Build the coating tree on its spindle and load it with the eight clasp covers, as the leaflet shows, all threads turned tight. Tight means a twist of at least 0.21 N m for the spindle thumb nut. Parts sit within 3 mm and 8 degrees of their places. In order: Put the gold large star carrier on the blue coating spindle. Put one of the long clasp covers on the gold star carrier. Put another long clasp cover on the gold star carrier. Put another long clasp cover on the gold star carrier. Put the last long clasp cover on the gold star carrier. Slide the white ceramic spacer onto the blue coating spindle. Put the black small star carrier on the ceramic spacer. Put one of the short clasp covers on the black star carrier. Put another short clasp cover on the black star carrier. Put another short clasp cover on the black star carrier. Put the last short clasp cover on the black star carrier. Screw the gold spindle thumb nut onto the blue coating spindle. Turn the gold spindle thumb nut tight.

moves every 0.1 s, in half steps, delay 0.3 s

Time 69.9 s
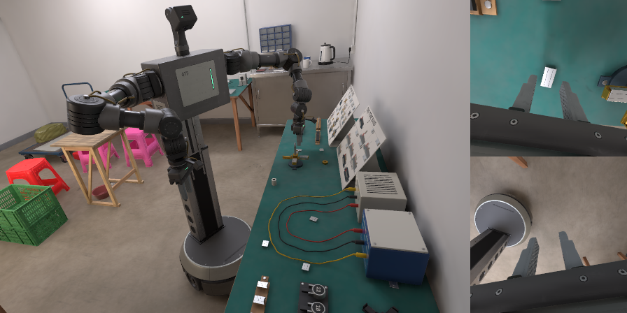C528 R429649454500600500478500402033e378555435 L566688613501600500459500409037e566573655

L496540498500502500500
L498534499498502499500
L498526499
L500514500
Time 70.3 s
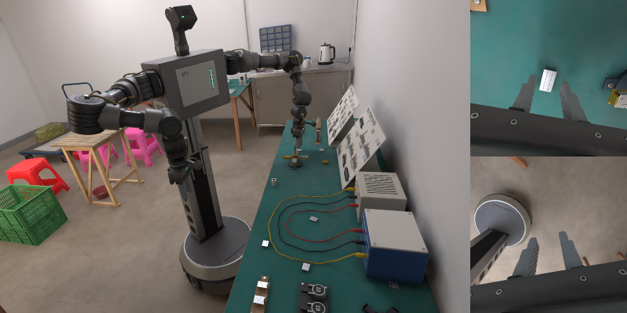C528 R429649454500600500478500402033e378555435 L566695613500600500457500410037e566577652

hold
hold
hold
L500498500500500500463
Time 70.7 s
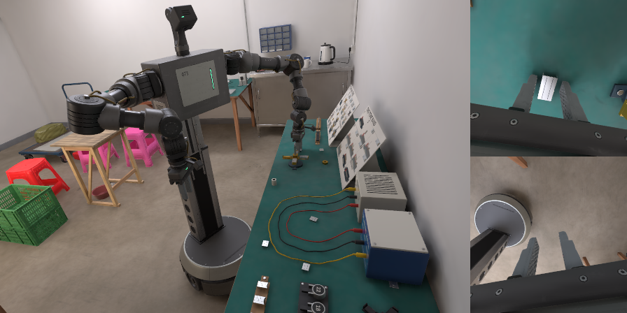C528 R429649454500600500478500402033e378555435 L565700613500600499457499410037e566579650

hold
hold
hold
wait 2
L500488500
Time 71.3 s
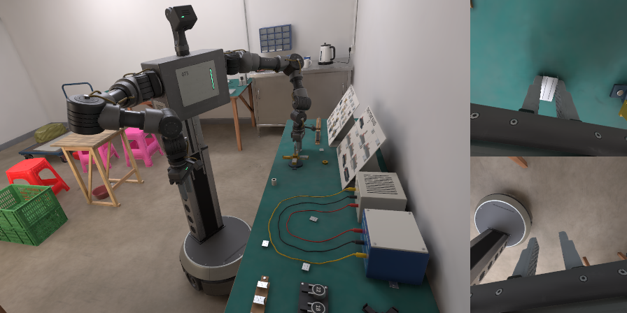C528 R429649455500600500478500402033e378555435 L565699613500600499457499410021e566579650

L499468502502500501500
L500442500
L498416499502498501500
L495400493500496500500
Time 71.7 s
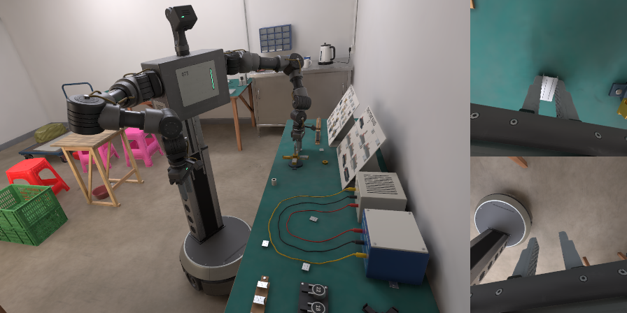C528 R429649454500600500478500402033e378555435 L565696613500600499456499410021e566578652

L490394485500494500500
L481402472502492501500e502460505
L472410454502492501500e511470479
L462430435502492501500e524478451
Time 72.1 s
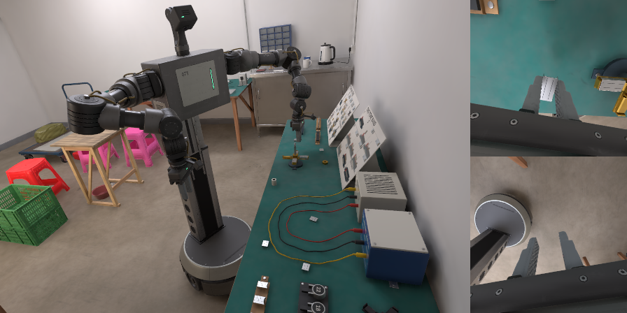C528 R429649455500600500478500402033e378555435 L564676611500600499459499409021e564569660

L451454422502492501500
L443478411502492501500
L440498407500492500500
L446522415500492500500
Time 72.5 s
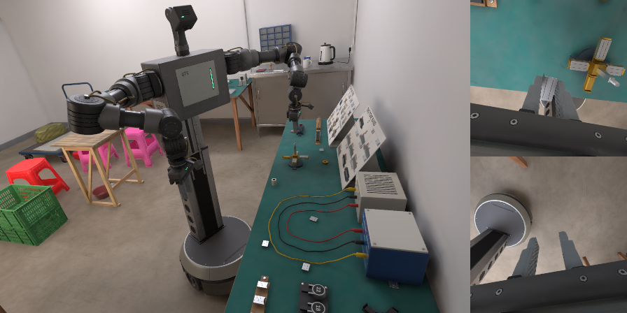C528 R429649455500600500478500402033e378555435 L557661599500600500465500406021e568564651

L454550428499494502500
L465572450499494502500
L484580475e497550455
L495572493
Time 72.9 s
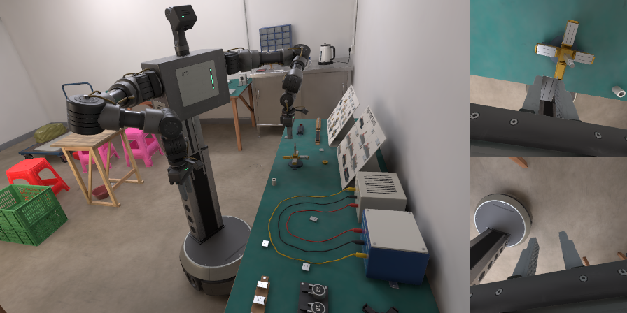C528 R429649454500600500478500402033e378555435 L545666581500600501470501405021e573569627

L500556500
L501534503
L501514503
hold
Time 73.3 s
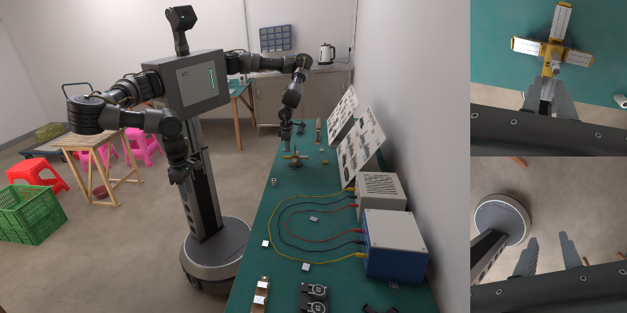C528 R429649454500600500478500402033e378555435 L543681577500600501471500404021e572578620

hold
hold
L501510498
L501520498500498500500
L500522500
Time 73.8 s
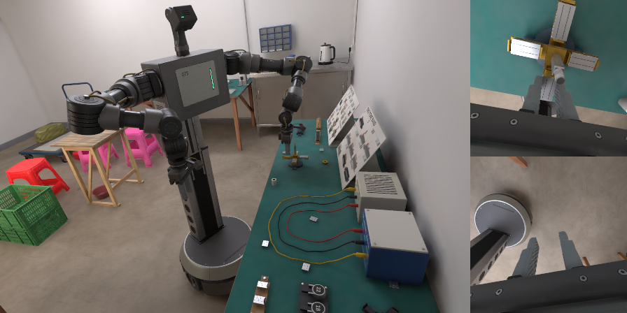C528 R429649454500600500478500402033e378555435 L543683578500600500471500404021e572579620

L500520500
L498518499498500499500
L500514500
L500508500
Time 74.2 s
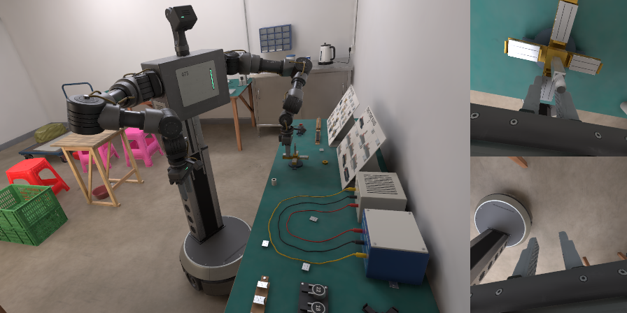C528 R429649454500600500478500402033e378555435 L543686577500600500472500404021e571582619

hold
hold
L499504502502500501518
hold
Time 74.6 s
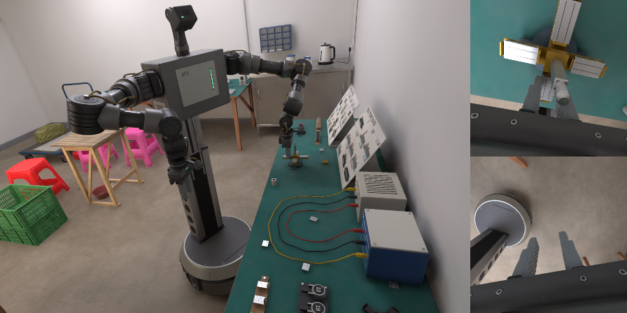C528 R429649455500600500478500402033e378555435 L543688577500600499472500404021e571583620

hold
L500500500
L501486498
L500466496
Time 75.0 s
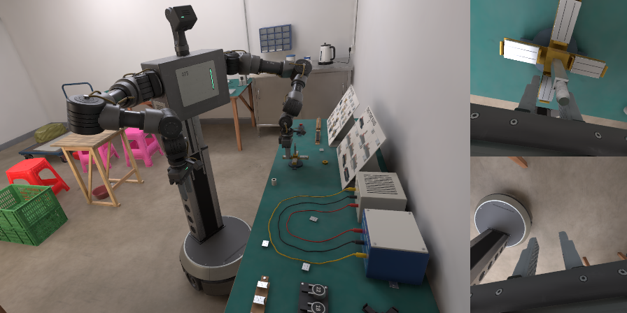C528 R429649454500600500478500402033e378555435 L543689577500600500472500404039e571584619

L491456479
L474458450e503478443
L460470427e498488410
L452484416e488498394
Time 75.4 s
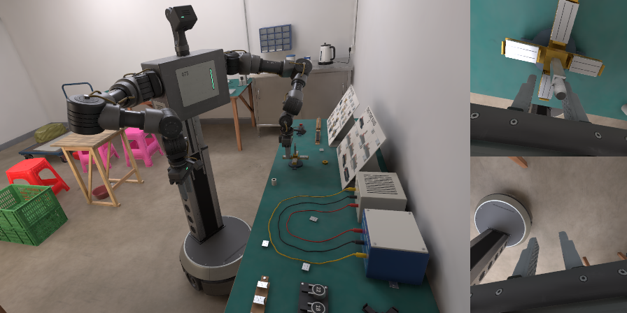C528 R429649455500600500478500402033e378555435 L543685577500600500472500404039e572581618

L449492412
L451496413
L450502415500502500500
L450504415
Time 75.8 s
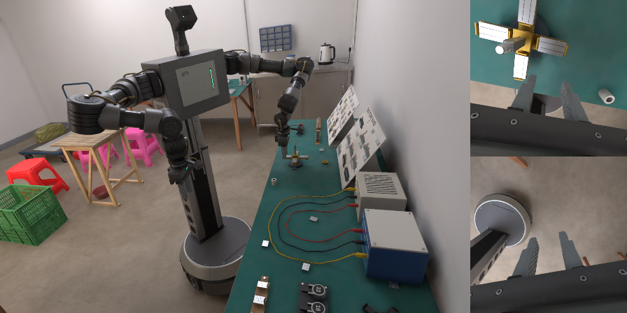C528 R429649454500600500478500402033e378555435 L534679561500600500472500404039e569580597

L453510418
L458516426
L466520444
L478526464
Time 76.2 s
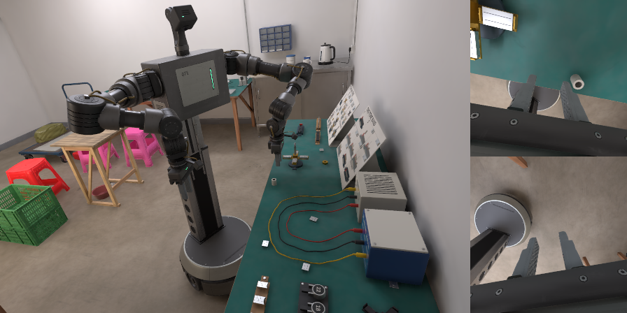C528 R429649455500600500478500402033e378555435 L524680543500600500471500404039e561583577

L491522484
L498510495
hold
L500500500
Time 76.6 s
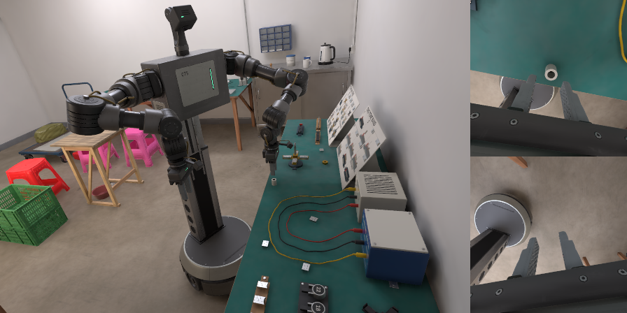C528 R429649454500600500478500402033e378555435 L518684532500600501471501404039e555587569

hold
L499510502
L499528502
L499540502499500502500e493520501
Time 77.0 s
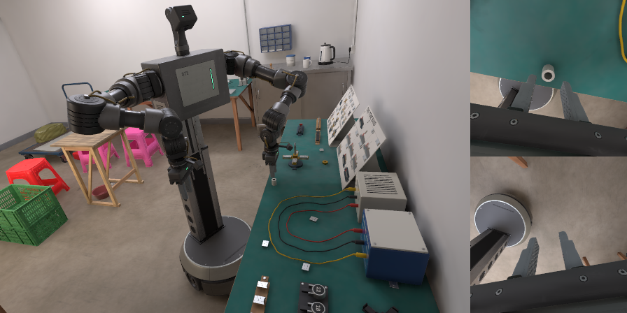C528 R429649454500600500478500402033e378555435 L518685531500600500471500404039e555587569

L499542502
L499538502
L499532502
L500520500
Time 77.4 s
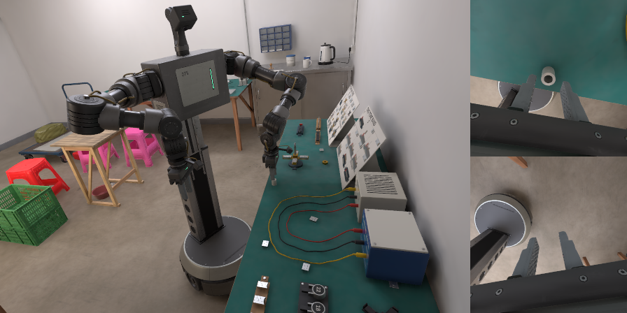C528 R429649454500600500478500402033e378555435 L517691532499600500471500404039e554591569

L500508500
hold
hold
hold
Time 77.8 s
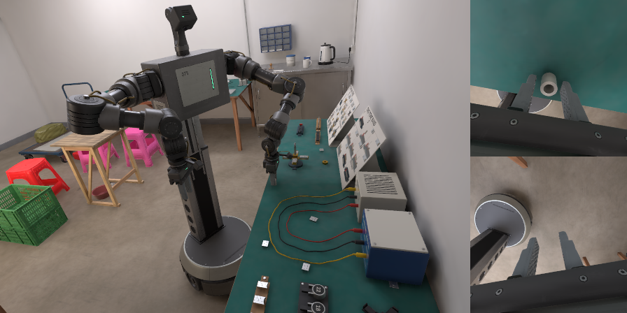C528 R429649454500600500478500402033e378555435 L517697532499600500471500404039e553595569

L500500500500500500461
hold
hold
hold
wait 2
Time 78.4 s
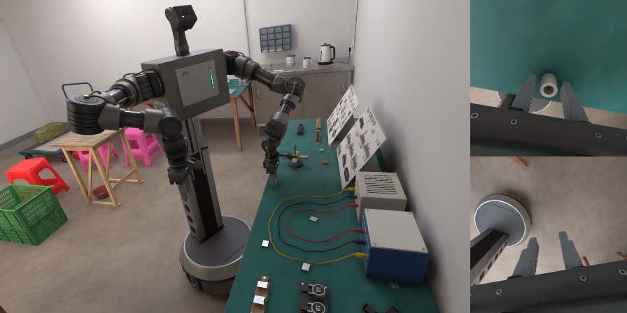C528 R429649454500600500478500402033e378555435 L517697532499600500471500404029e553594570

L500488500
L500468500499500497500
L500444500
L499420502
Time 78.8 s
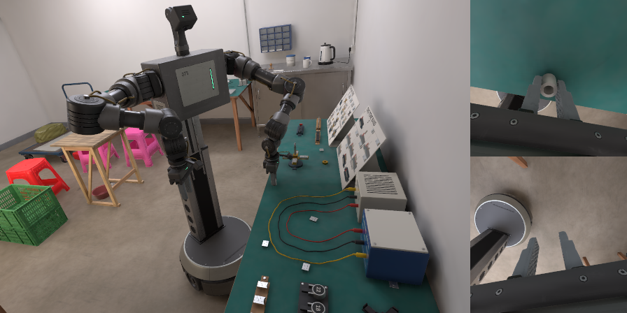C528 R429649454500600500478500402033e378555435 L517697532499600500471500404023e553594570

L503404506
L510398512
L521402525e532412517
L531410539e532402526
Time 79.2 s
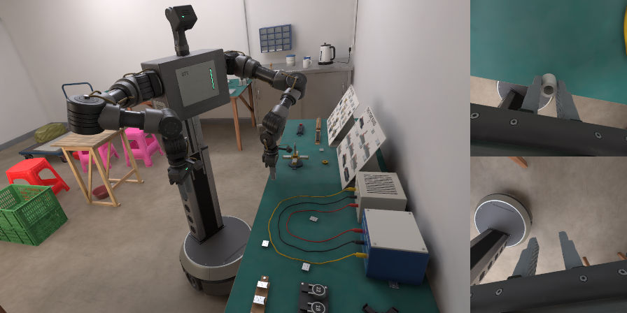C528 R429649454500600500478500402033e378555435 L517683532501600499471499404023e557584570

L543424556e541416556
L552444568502498501500
L561464577
L565480582
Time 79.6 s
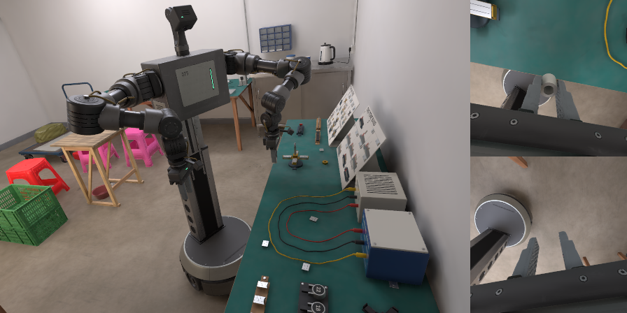C528 R429649454500600500478500402033e378555435 L522663538501600499471499404023e564566577

L567494583
L567502583
L564506579
L558508574e507498599
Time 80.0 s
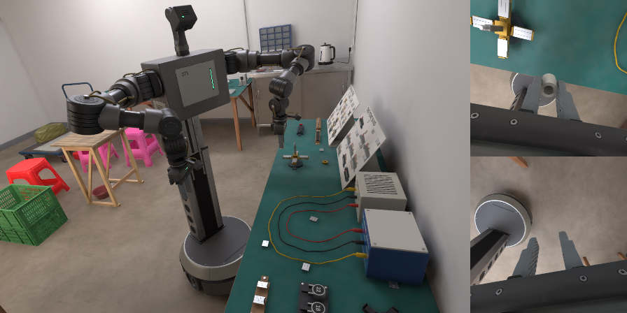C528 R429649454500600500478500402033e378555435 L536656554500600499472499404023e572562599

L546512558e501500575
L531518539e501502550
L518516521e500506530
hold
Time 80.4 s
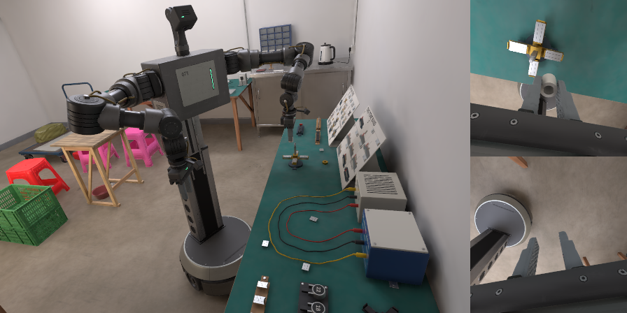C528 R429649455500600500478500402033e378555435 L549658571500600500472500404023e574562620

L502500501
hold
hold
L500512500
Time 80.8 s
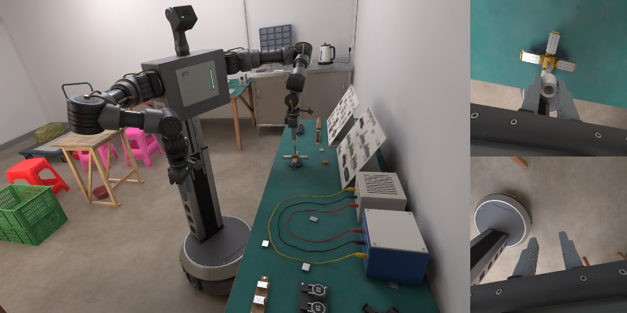C528 R429649454500600500478500402033e378555435 L552660575500600499472500404023e574563624

L502522501502500501500
L502526501
L501524498
L500524500
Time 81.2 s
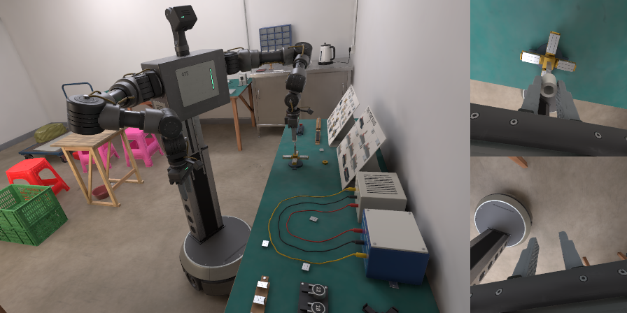C528 R429649455500600500478500402033e378555435 L552662575500600500472500404023e574564623

L500524500
L500522500
L500518500
hold
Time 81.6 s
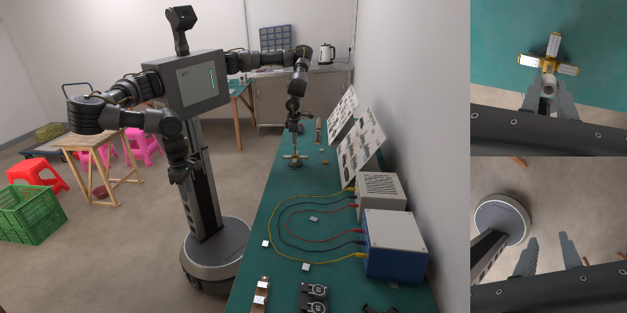C528 R429649454500600500478500402033e378555435 L552667575500600501472501404023e574567622

hold
hold
hold
L499520502499498502500
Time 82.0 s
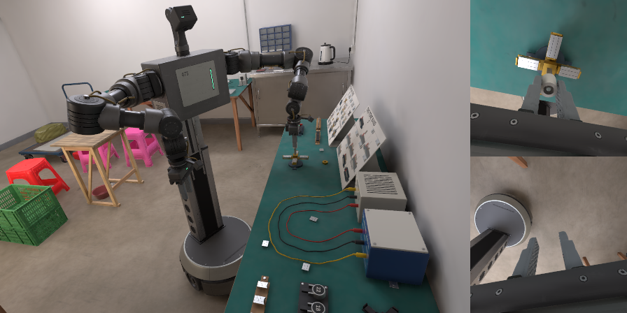C528 R429649454500600500478500402033e378555435 L552670575500600500472500404023e573569622

L500538500
L500544500
L500542500498500499500
L498532499
L498520499
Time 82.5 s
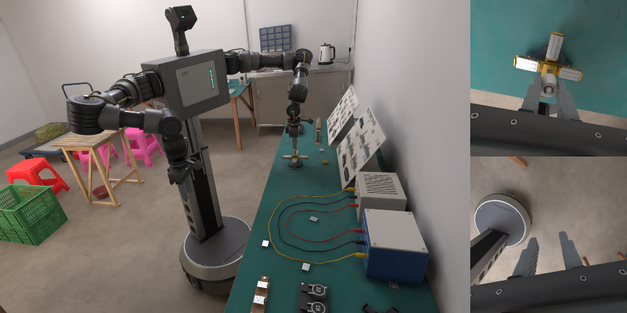C528 R429649454500600500478500402033e378555435 L552676575499600500473500404023e573573621

L500510500
hold
hold
hold
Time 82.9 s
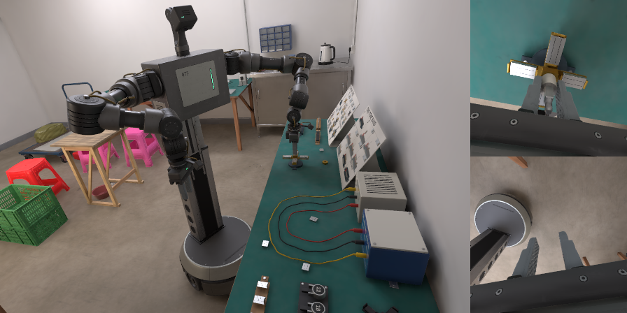C528 R429649454500600500478500402033e378555435 L552681575500600500473500404023e573576621

L500506500500500500519
hold
hold
L500500500
L500484500e503484499
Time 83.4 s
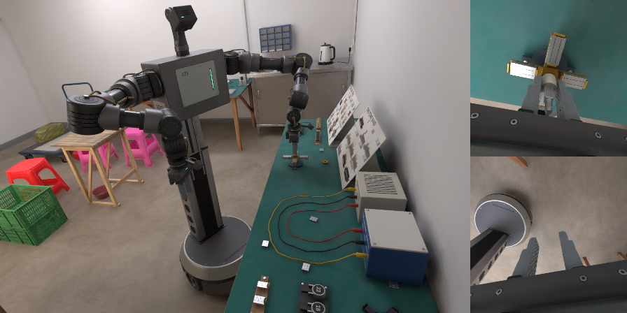C528 R429649455500600500478500402033e378555435 L552682575500600500473500404031e572576620

L502462501
L502434501
L502412501
L509412518500498500500
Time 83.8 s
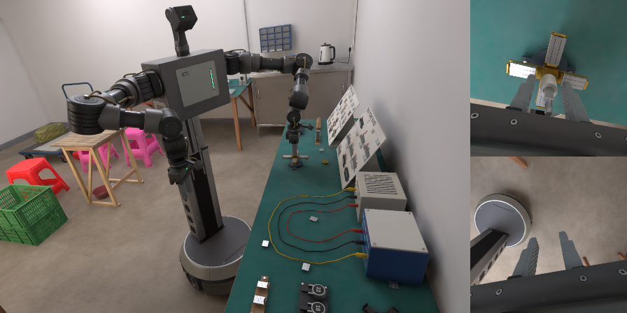C528 R429649454500600500478500402033e378555435 L553680575500600499473499404041e573574621

L520432551502492501500
L530458579502486501500
L535480596500484500500e479482609
L532496605500482500500
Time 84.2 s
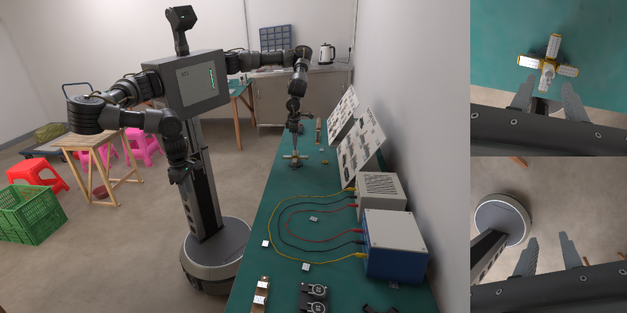C528 R429649454500600500478500402033e378555435 L554663577500600499474499403041e573564630

L527500607502480501500
L518498607502480501500
L509496607500480500500
L503498601500482500500
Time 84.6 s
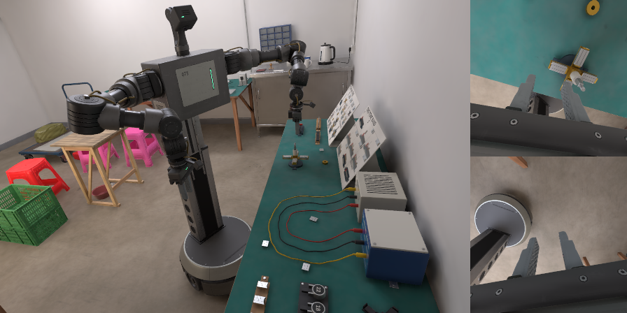C528 R429649455500600500478500402033e378555435 L561659598500600499487499401042e567562655

L499498592501484498500
L496498575501488498500
L496500554
L498500533502498501500
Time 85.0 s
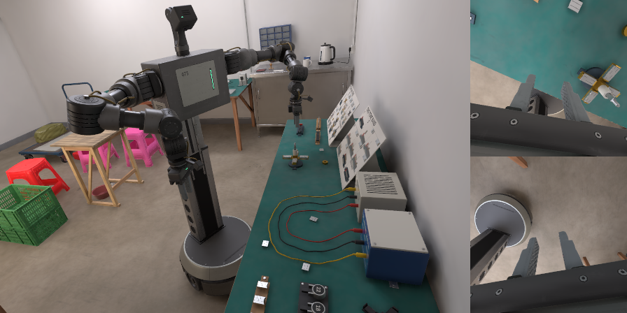C528 R429649455500600500478500402033e378555435 L563658620500600499501499400041e554563676

hold
hold
hold
hold
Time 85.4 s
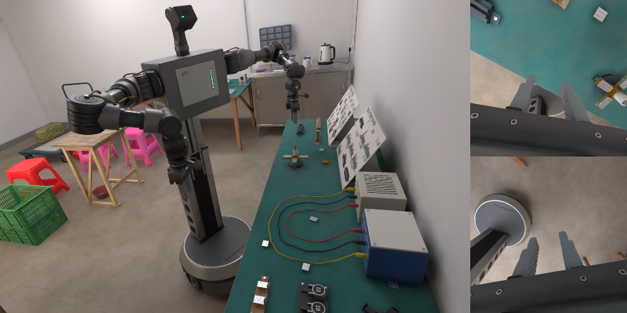C528 R429649455500600500478500402033e378555435 L562658631500600500505500400041e548563683

B500500496
B500500485
B500500469
B500500454
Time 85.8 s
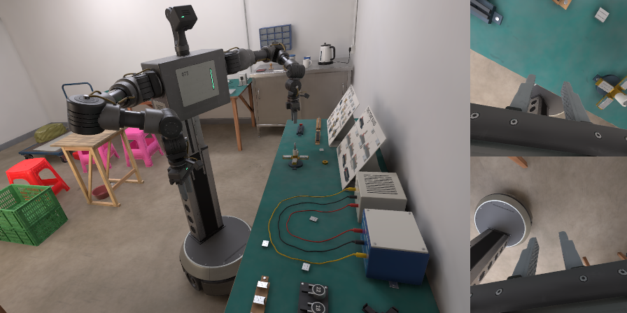C528 R429649454500600500478500402033e377555435 L562658630500600500505500400041e549563683

R495502497 L498498495 B500500443
B500500435
B500500431
B500500431
